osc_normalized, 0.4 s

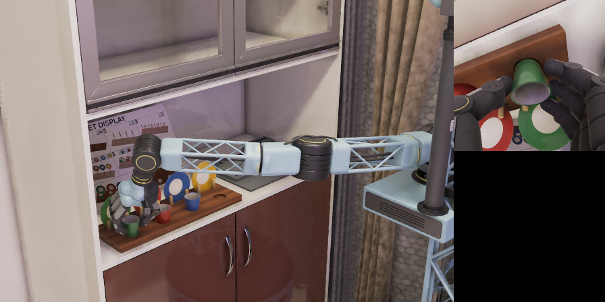R 531 878 69, 39 2 -92, 32 94 15, 47, tips 0 -34 176, 30 28 177, 0 36 178, -30 28 177. Camera -949 1700 970, 72 -58 -37, -63 -77 -1

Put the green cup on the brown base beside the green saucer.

[-0.001, 0.003, -0.046, 0.000, 0.000, 0.000, 0.59, 0.000, 0.000, 0.000, 0.000, 0.009, 0.000, 0.000, 0.012, 0.006, 0.000, 0.000, 0.000]
